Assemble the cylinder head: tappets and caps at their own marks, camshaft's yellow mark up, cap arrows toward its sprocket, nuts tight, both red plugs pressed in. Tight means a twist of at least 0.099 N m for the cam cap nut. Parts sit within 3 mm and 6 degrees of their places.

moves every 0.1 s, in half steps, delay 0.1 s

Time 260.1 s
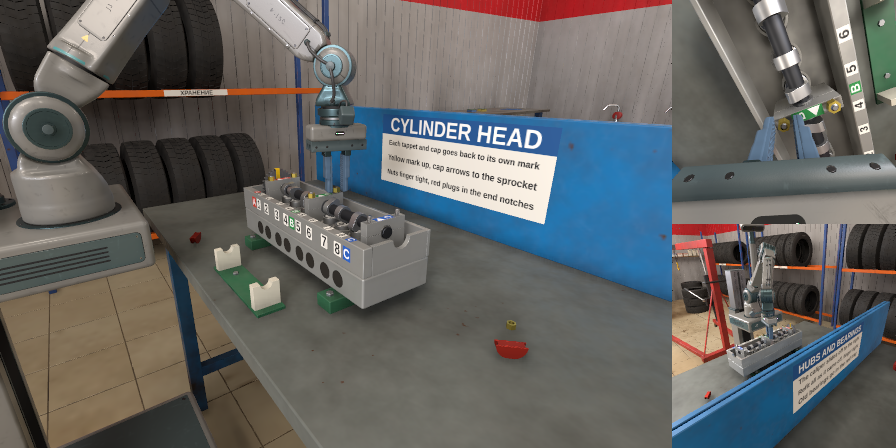C520 R497550439499600500419499441021e426440448

R500500500500380500500
R500500500498378500500
R502500500498378498500
R500500500500378500500
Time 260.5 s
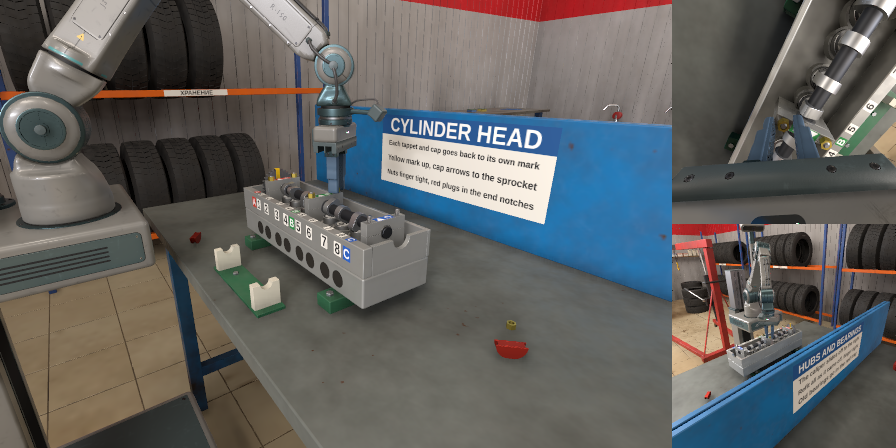C520 R497550439501600499493499400021e427438440

R498500500500380500500
R500498498500380500500
R500498500498380500500
R502500500498378500500
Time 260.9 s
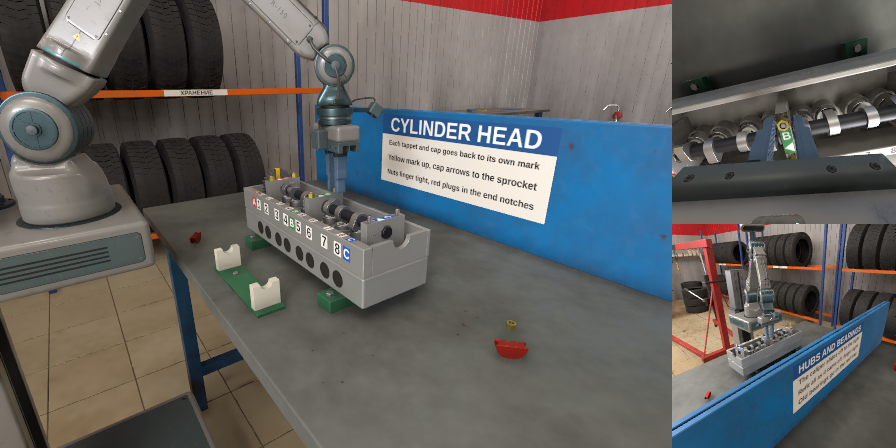C520 R497550439500600500564499423021e428437432

R500500500500378500500
R500500500500380500500
R500500500498380500500
R500500500498378500500
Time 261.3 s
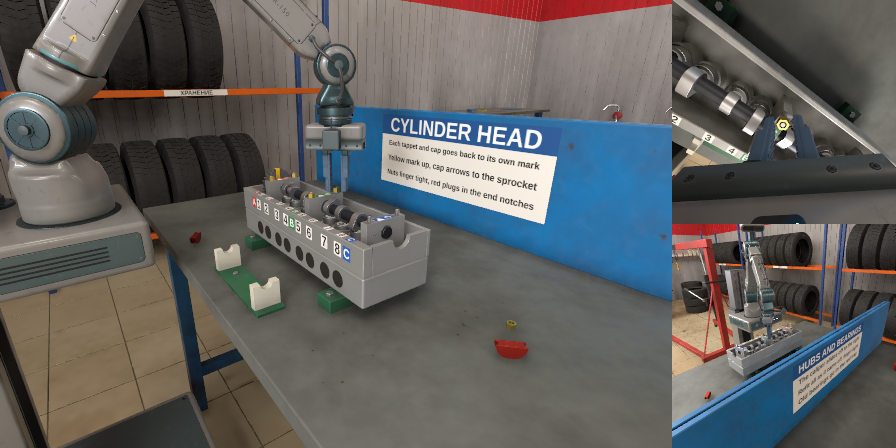C520 R497550439501600500600499499021e429437425

R500500500500378500500
R500500500500380500500
R500500500500380500500
R500500500498388500479
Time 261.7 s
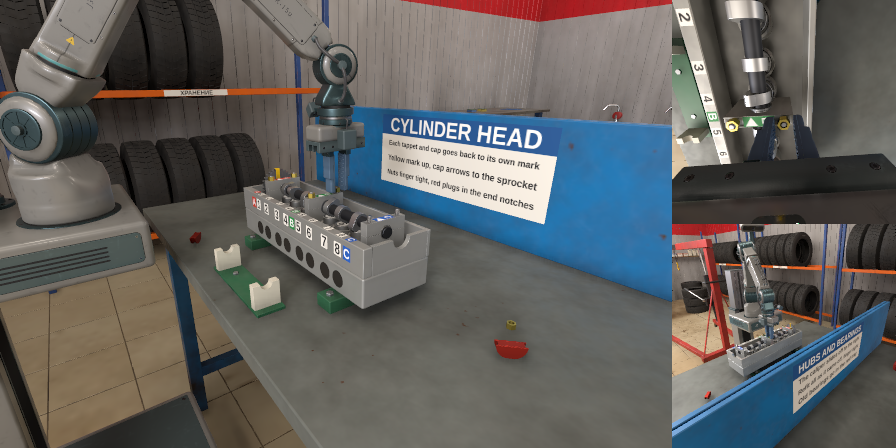C520 R497550439500600501565500576021e430438418

R500500498500428500500
R500500500500470500500
hold
R498500500500508500500
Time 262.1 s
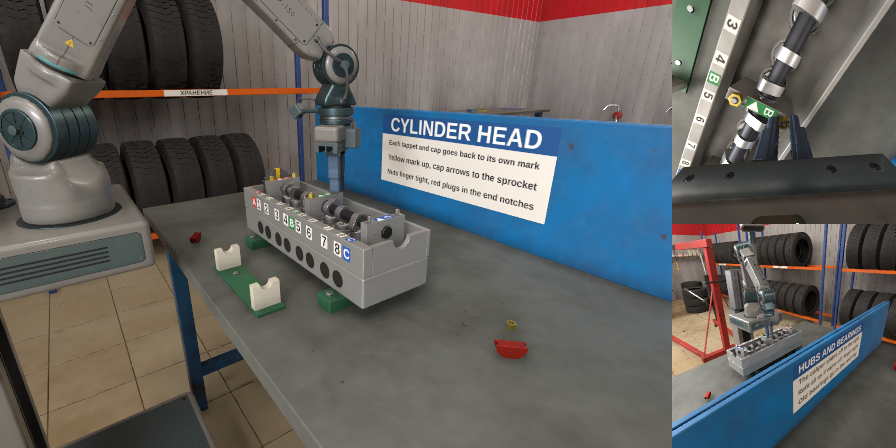C520 R497550439500600500536500593012e431439415

R498500500500550500500e496494522
R498500500502594500500
R500500500502618500500
R500500500502622500500
